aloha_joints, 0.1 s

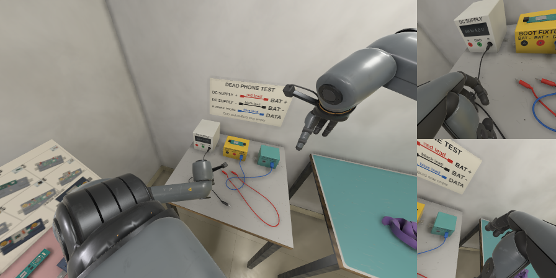R joints 101 35 -67 84 -110 88 -111, 558 88 425, 0 0 -100, 100 0 0, 96, tips 17 -13 122, 29 106 123, 6 107 125, -18 107 121. L joints -23 50 -18 130 5 -80 113, 400 349 77, 19 -25 -95, -35 -92 17, 11, tips 17 -27 108, 26 -66 109, 6 -43 74, -13 -41 67. Torso joints 735. Base. Head 46 41. Camera 109 61 699, 53 55 -65, 72 -69 0
[-0.408, 0.877, -0.321, 2.268, 0.080, -1.397, 1.975, 0.11, 0.017, -0.027, 0.108, 0.026, -0.066, 0.109, 0.006, -0.043, 0.074, -0.013, -0.041, 0.067, 1.764, 0.618, -1.176, 1.459, -1.923, 1.529, -1.939, 1.00, 0.017, -0.013, 0.122, 0.029, 0.106, 0.123, 0.006, 0.107, 0.125, -0.018, 0.107, 0.121, 0.735, 0.000, 0.000, 0.000, 0.805, 0.708]

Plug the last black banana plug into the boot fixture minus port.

[-0.516, 0.937, -0.367, 2.296, -0.045, -1.151, 1.900, 0.12, 0.017, -0.027, 0.108, 0.025, -0.066, 0.109, 0.006, -0.044, 0.074, -0.013, -0.040, 0.066, 1.764, 0.618, -1.177, 1.459, -1.924, 1.528, -1.939, 1.00, 0.017, -0.013, 0.122, 0.029, 0.106, 0.124, 0.006, 0.107, 0.125, -0.018, 0.107, 0.121, 0.736, 0.000, 0.000, 0.000, 0.805, 0.708]
